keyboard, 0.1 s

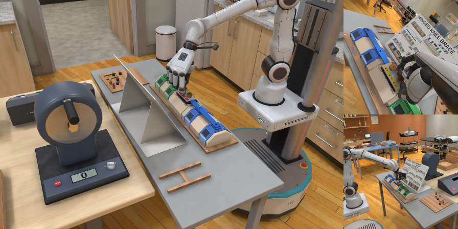R 67 729 1200, 0 100 0, -55 0 -83, 2, tips 12 49 154, 37 81 156, 9 63 99, -14 59 88, -30 58 79. Base. Camera 825, 1 59 81, 100 -2 0

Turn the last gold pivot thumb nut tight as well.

> x2 thumb 3 -1 -1 index -2 1 -1
